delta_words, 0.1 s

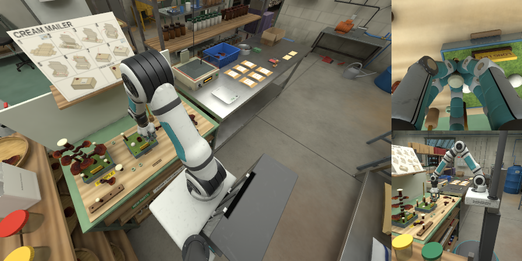R -301 743 473, 0 100 -1, -94 1 35, 9, tips 0 -13 147, 12 -3 146, 7 9 147, -7 10 147, -12 -4 147. Base. Camera 856, 0 81 58, 100 0 0

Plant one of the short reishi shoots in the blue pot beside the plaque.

R left 2 down 2 away 8 tipaway 1 ccw 1 close 9t500517489i479507485m485480483r513481484l523508484 B500500500
